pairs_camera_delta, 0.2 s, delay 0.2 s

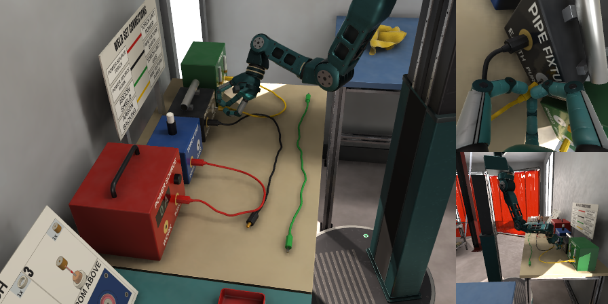R -19 -145 1606, -67 57 48, -34 -80 48, 11, tips 0 -17 136, 6 3 132, -15 9 137. Base. Camera 943, -5 -78 -62

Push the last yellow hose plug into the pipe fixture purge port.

position x=-6 y=+0 z=+3 rotation rx=+0.0 ry=+0.9 rz=-0.3 grip=-10 thumb thumb_x=+0 thumb_y=+6 thumb_z=-4 index index_x=-2 index_y=-1 index_z=-1 middle middle_x=+8 middle_y=-4 middle_z=-5
